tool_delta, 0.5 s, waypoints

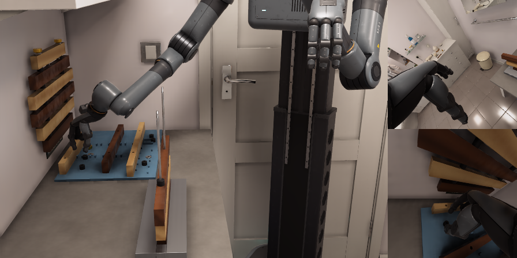R -390 525 1336, -8 99 -12, -79 1 62, 16, tips 17 23 124, 26 69 125, 6 44 74, -13 40 66. L 263 162 918, 0 100 0, 23 0 97, 96, tips 17 13 122, 29 -106 123, 6 -107 125, -18 -107 121. Camera 627, -1 33 94, 100 2 0

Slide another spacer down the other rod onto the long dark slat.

R478521544498500504501t500500500i500500500m500500500r500500500 L500500500
